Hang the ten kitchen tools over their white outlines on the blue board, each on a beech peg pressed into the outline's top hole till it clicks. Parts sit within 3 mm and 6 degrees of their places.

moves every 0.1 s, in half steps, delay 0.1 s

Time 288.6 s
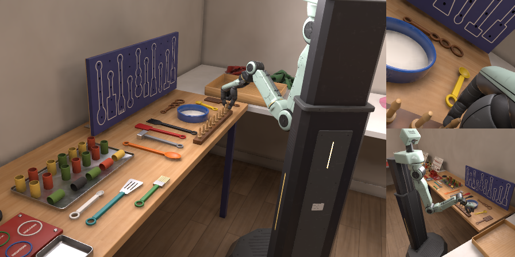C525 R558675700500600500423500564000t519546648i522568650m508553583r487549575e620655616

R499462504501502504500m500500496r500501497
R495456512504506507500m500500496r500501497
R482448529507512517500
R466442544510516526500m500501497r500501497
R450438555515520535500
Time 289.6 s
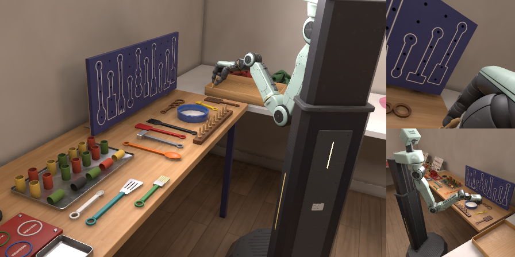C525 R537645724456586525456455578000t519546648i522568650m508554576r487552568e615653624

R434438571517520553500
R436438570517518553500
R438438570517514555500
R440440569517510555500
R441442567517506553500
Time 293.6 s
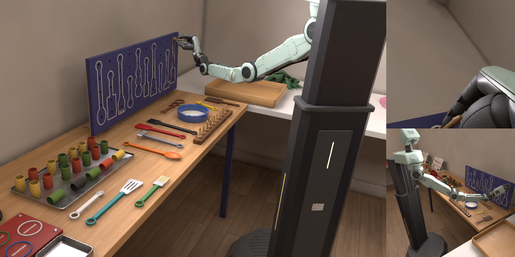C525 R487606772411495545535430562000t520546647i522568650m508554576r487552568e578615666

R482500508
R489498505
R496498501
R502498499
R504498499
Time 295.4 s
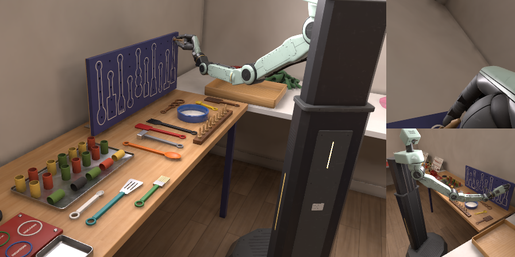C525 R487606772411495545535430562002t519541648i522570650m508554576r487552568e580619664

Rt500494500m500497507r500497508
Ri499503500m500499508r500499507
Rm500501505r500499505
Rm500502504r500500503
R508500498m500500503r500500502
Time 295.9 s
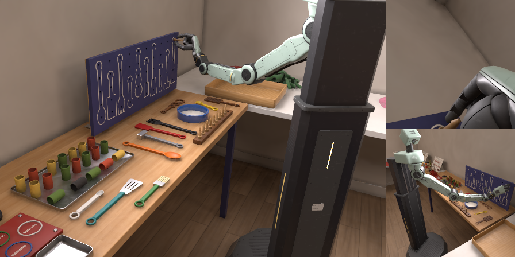C525 R487606772411495545535430562013t519534648i520578650m508552586r487548578e580619664

R517500493m500500503
R529500487
R540498481
R551500476499500498500
R555502468498502494500
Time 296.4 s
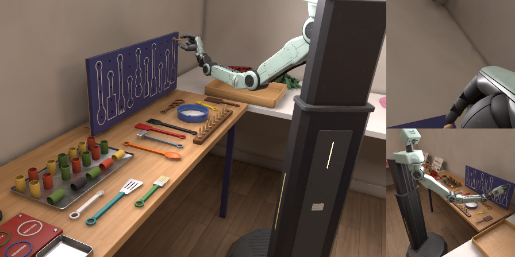C525 R494606769411496545535430562013t519534648i520578650m508553589r487549580e588630657

R548510460496504487500
R541518456493506479500
R535526451492506475500
R533528450491504471500
R534532447492502467500
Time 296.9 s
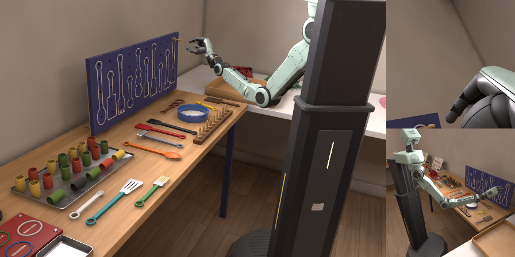C525 R506612757414515549525428565013t519534648i520578650m508553589r487549580e600644641

R537536438490500461500
R540542427489498457500
R545544423488494454500
R547546422487492452500
R551548421486488450500
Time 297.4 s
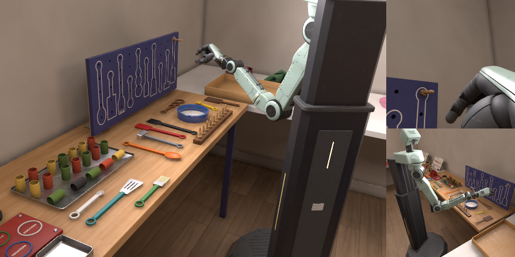C525 R518624738427552544496432573013t519534648i520578650m508553589r487549580e610652627

R553550421484484450500
R555552420484480448500
R558554417483478447500
R560556416483476445500
R560558416481474447500
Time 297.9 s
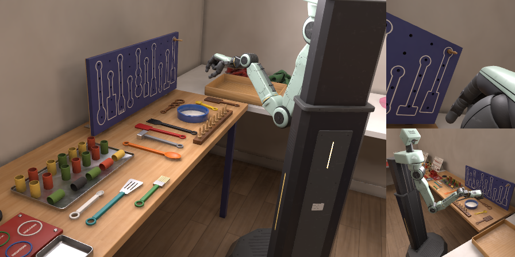C525 R535640714455586525456454577013t519534648i520578650m508553589r487549580e616655619

R559558421480472450500
R558558425480472450500
R549556436482476455500
R537556451485480465500
R521548473489486478500
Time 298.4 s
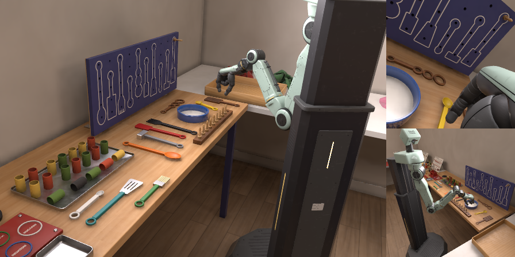C525 R552656693493600504427492568013t519534648i520578650m508553589r487549580e618655617

R508538491495494489500
R500524500
R498510501
hold
hold
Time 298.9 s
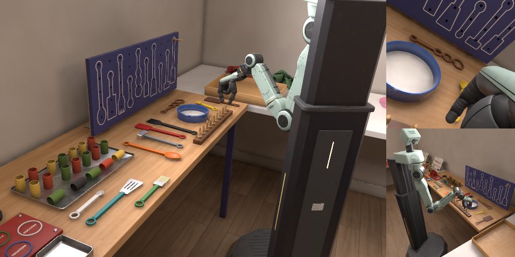C525 R554664690500600500424500564013t519534648i520578650m508553589r487549580e618655615

R499510503
R499520504
R499532503
R500538500
R500540500
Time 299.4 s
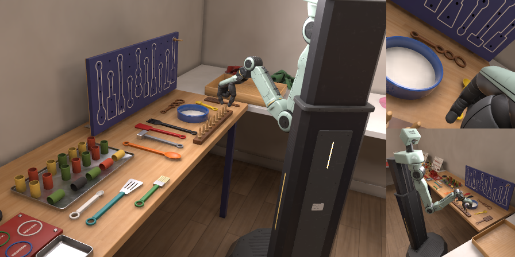C525 R554670691500600500424500564013t519534648i520578650m508553589r487549580e620656613

R500534500
R500524500
R500514500i500499500
Rt500503500i500496500
hold
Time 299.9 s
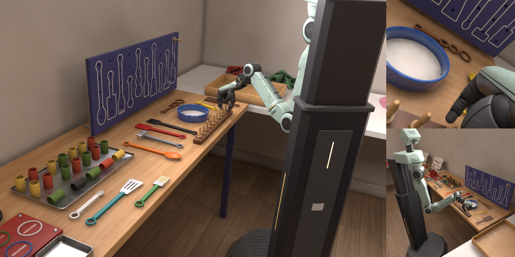C525 R554676691500600500424500564012t519534648i521577650m508553589r487549580e622656610

Rt500503500i501495500
Rt500503500i501495500
Ri501495500
Rt500503500i500495500
Ri500495500
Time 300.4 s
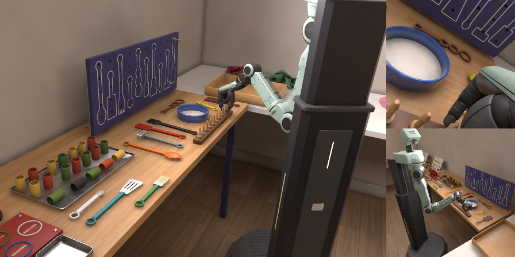C525 R554676691500600500424500564003t520539648i522570650m508553589r487549580e622656610

Rt500503500i501495500
Rt500503500i501495500
Rt500503501i501495500
Rt500503499i500495498r500500499
Rt501509497i501491496m500500497r500500497
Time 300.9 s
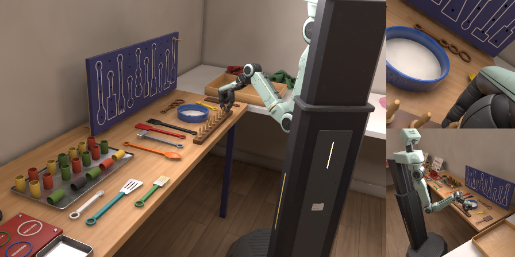C525 R554676691500600500424500564000t519540649i522565651m508553589r487549580e622656610

Rt501514495i502487494m500500496r500500496
Ri502488495
Rt502513496i503487495m500500496r500500497
R502498499i502487495m500500496r500500497
R500486500m500500496r500500497
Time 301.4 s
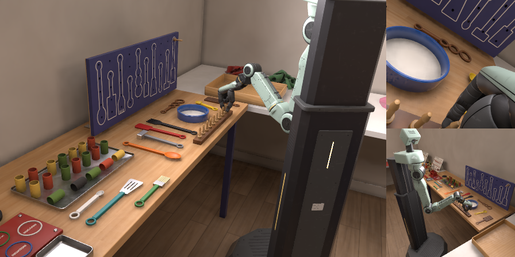C525 R554676691500600500424500564000t519542648i523564650m508553583r487549574e622656610

R500470500m500500496r500501497
R498460507501500504500
R493454517504504511500m500500497r500501497
R474450531507510523500m500500497r500501497
R456446547511516534500
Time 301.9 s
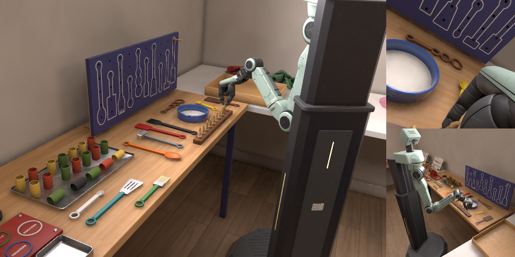C525 R551665695491599504426491567000t519542648i522564650m508553578r487550569e620656614

R439446561514520546500m500501498r500501498
R429446566515522554500
R427448567515522556500
R429450566515520556500
R430452564515518554500
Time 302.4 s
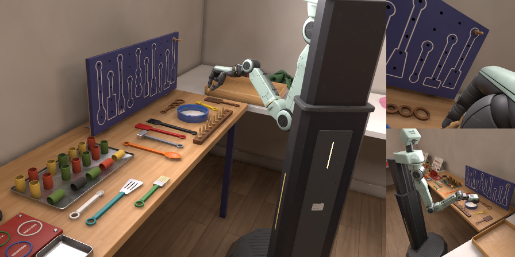C525 R531649714449584521454453575000t519542648i522564650m508554576r487551568e618655617

R433456561514518552500
R436456558512516553500
R438458557512514553500
R438460555512512553500
R440460555514510550500
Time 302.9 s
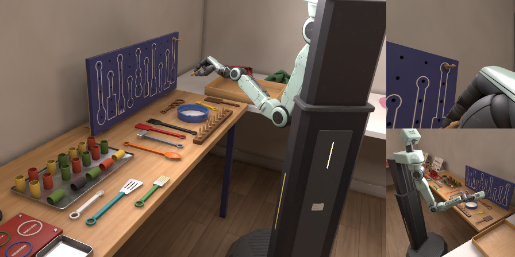C525 R512636731421548538492431572000t519542648i522564650m508554576r487551568e611653623

R441462554512510546500
R447464550510508545500
R447466546509504541500
R451472545509504537500
R452476542508502533500t503513496i502487496r500501500
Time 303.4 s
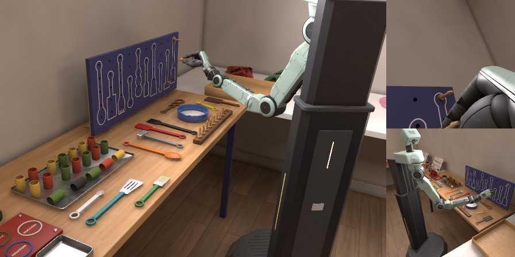C525 R496624745411510545525428565000t519542648i522564650m508554576r487551568e597645637

R456482535506502525500
R462490525505502515500
R470496518502500508500
R476498512501500502500
R485500507
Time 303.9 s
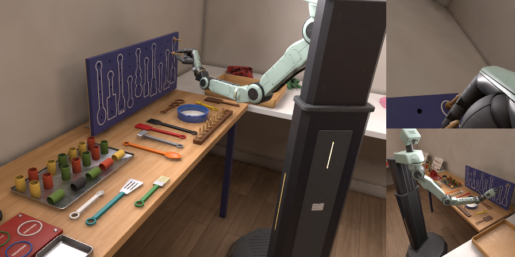C525 R487621751411495546535429561000t520542648i522564650m508554576r487552567e585635647

R493500504
hold
R500500500
hold
hold
R494500502
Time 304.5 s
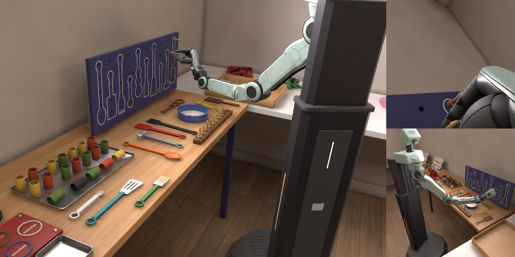C525 R486621752411496546535430562000t520542648i522564650m508554576r487552567e585634648

R489500504
R487500504
R489500505
R494498506
R496498508
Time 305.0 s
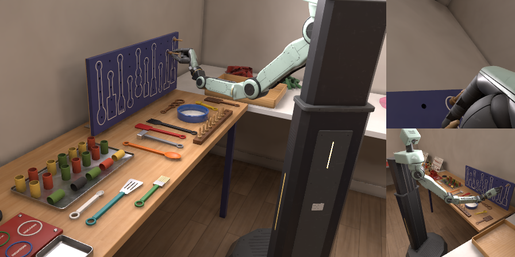C525 R483621753411496546535429562000t520542648i522564650m508554576r487552567e582631650

R495500506
R493498504
R493498504
R490500503
hold
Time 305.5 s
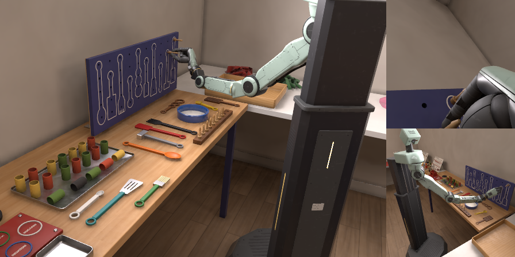C525 R482620755411496546535429561000t520542648i522564651m508554576r487552567e580629652

hold
hold
R489500504
R483500507
R478500509
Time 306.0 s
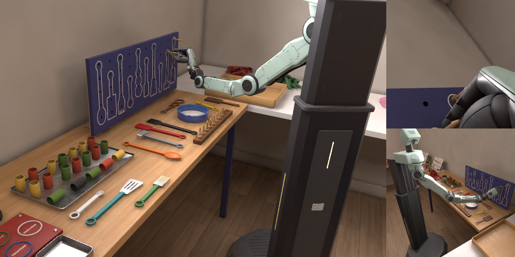C525 R480620755411496546535430562000t520543648i522564651m508554576r487552567e579627653

R474500510
R470498511t501512497i502486495
R471498513
R478500511
R482500508
